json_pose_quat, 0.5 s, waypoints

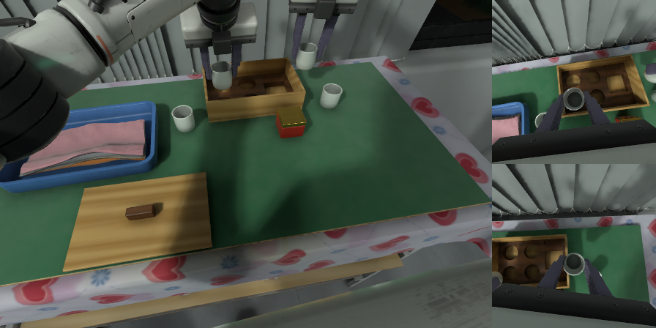R 684 -292 139, 26 -7 -96, -25 -97 0, 49. L 658 -71 131, 43 -2 -90, -5 -100 0, 49. Base. Head -12 53. Camera 142 -16 457, 58 -13 -80, -22 -98 0
{"right": {"position": [0.684, -0.292, 0.139], "rotation": [0.017, 0.983, -0.125, 0.134], "gripper": 0.049}, "left": {"position": [0.658, -0.071, 0.131], "rotation": [0.005, 0.975, -0.025, 0.223], "gripper": 0.049}, "base": [0.000, 0.000, 0.000], "head": [-0.217, 0.930]}

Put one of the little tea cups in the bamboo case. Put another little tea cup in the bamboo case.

{"right": {"position": [0.684, -0.292, 0.140], "gripper": 0.045}, "left": {"position": [0.657, -0.071, 0.123], "gripper": 0.045}}
